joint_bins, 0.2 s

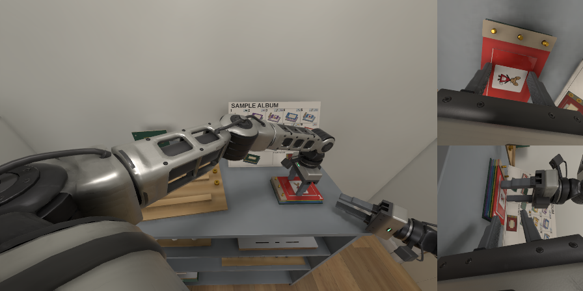R joints 72 23 -125 36 29 72 134, 570 -101 70, 12 98 -15, -14 17 98, 36. L joints 82 -2 -105 36 97 -76 -14, 573 40 44, -1 2 -100, 78 62 0, 64. Torso joints 469. Base. Camera 109 54 506, 63 49 -60, 62 -79 0

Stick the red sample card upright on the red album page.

128 128 128 128 128 128 128 84 126 119 130 111 129 126 121 76 128 128 128 128
